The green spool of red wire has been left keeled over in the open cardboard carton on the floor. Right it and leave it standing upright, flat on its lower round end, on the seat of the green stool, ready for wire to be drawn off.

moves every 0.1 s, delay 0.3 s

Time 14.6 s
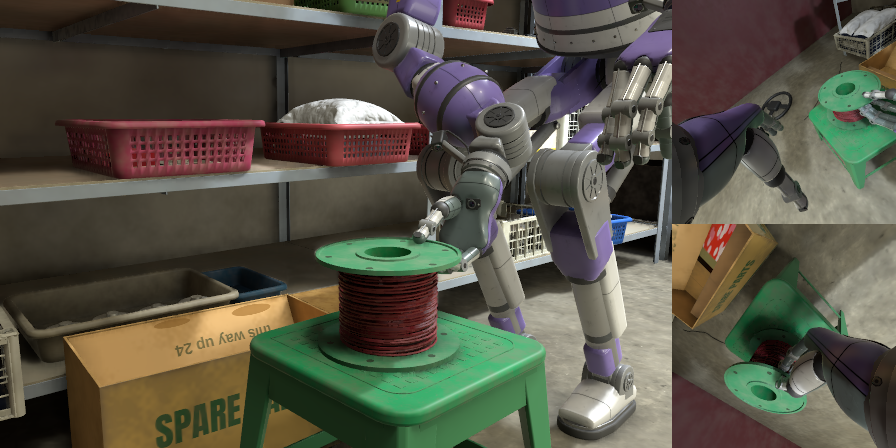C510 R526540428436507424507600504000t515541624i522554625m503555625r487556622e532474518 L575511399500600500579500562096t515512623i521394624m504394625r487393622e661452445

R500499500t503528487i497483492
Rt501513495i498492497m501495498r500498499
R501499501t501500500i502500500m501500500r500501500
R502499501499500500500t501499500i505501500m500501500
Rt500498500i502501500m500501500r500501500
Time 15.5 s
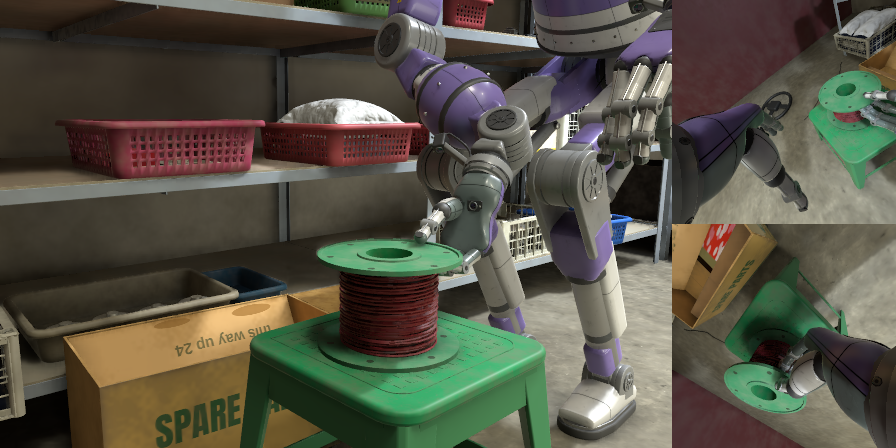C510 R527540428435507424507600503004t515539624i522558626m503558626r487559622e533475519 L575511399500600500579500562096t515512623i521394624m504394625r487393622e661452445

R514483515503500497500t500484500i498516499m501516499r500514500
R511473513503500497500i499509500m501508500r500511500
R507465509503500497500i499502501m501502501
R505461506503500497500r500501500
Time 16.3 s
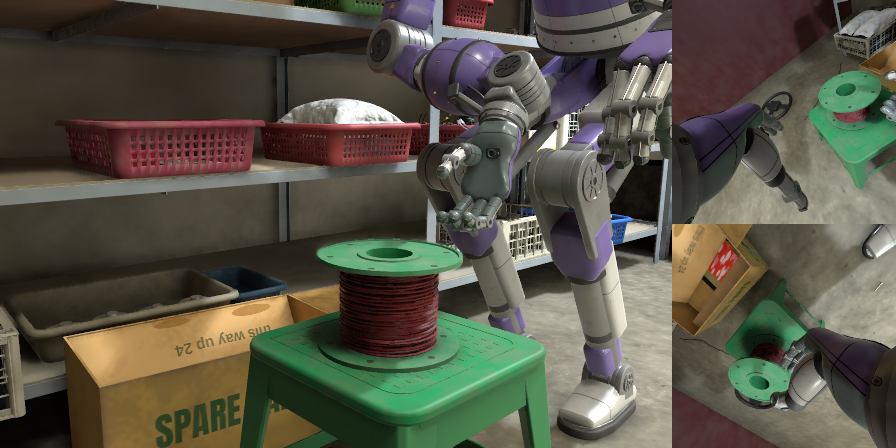C510 R535524437437518424515598511041t515519624i521576625m504575625r488576622e530475530 L575511399500600500579500562096t515512623i521394624m504394625r487393622e661452445

R500497500
hold
hold
hold
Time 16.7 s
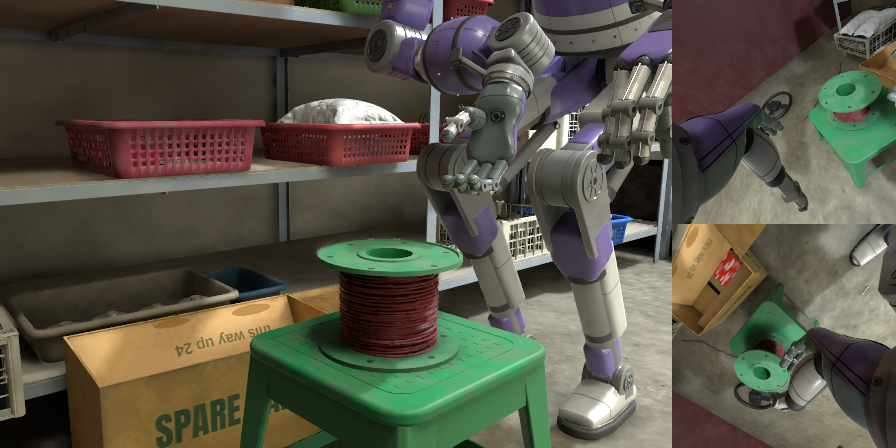C510 R537515439437521425517598513041t515519624i521575626m504575625r488576622e529475532 L575511399500600500579500562096t515512623i521394624m504394625r487393622e661452445

hold
hold
hold
hold
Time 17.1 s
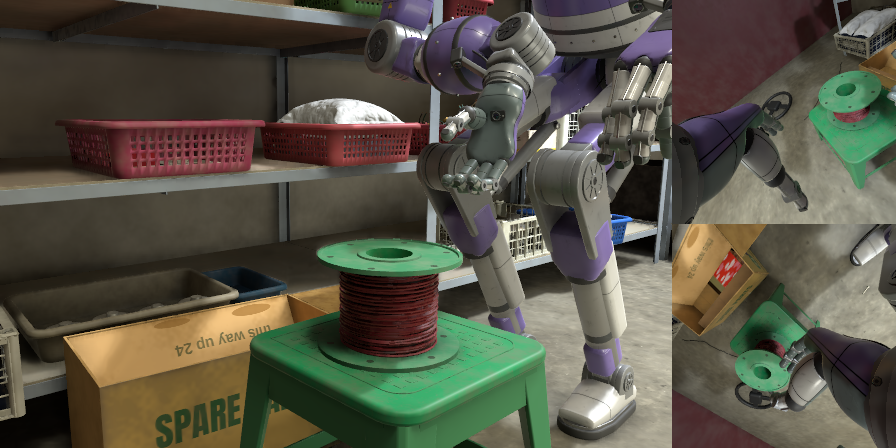C510 R537515439437521425517598513041t515519624i521575626m504575625r488576622e529475531 L575511399500600500579500562096t515512623i521394624m504394625r487393622e661452445

hold
hold
hold
hold
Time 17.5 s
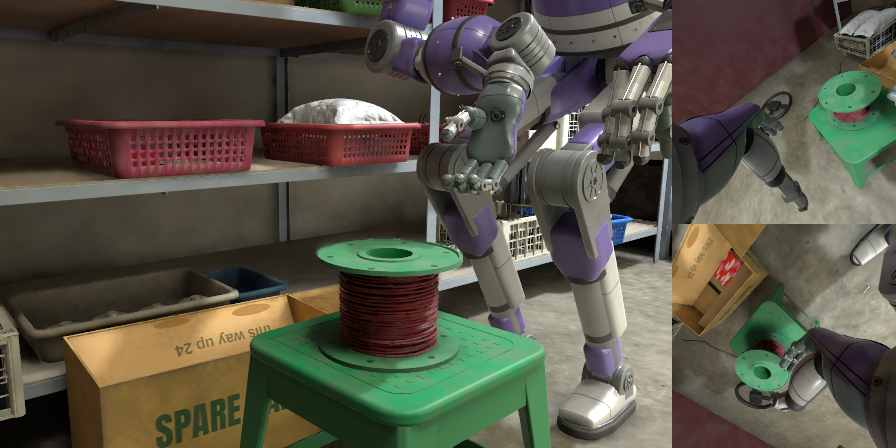C510 R537515439437521425517598513041t515519624i521575626m504575625r488576622e529475531 L575511399500600500579500562096t515512623i521394624m504394625r487393622e661452445

done
